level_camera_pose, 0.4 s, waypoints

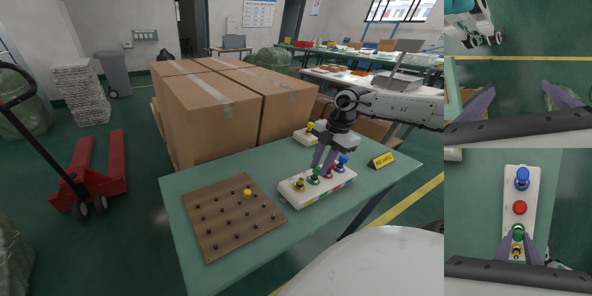R 349 427 458, 0 100 1, 38 1 -93, 29. L -479 247 0, 0 100 0, -82 0 -58, 128. Base. Camera 528, 0 59 81, 100 0 0
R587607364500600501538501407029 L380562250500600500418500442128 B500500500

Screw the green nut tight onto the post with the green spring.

R587607364500600500461500408016
